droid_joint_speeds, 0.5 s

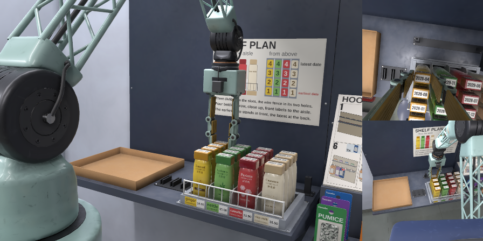R joints 1 37 106 0 38 -1, 773 -14 168, -1 0 -100, -1 -100 0, 55. Torso joints 160. Base. Camera -309 -500 453, 84 51 -18, 52 -86 2

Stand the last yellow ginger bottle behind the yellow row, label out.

[0.00, -0.23, -0.04, 0.00, 0.26, 0.00, 0.69, 0.000, 0.000, 0.000, 0.000]
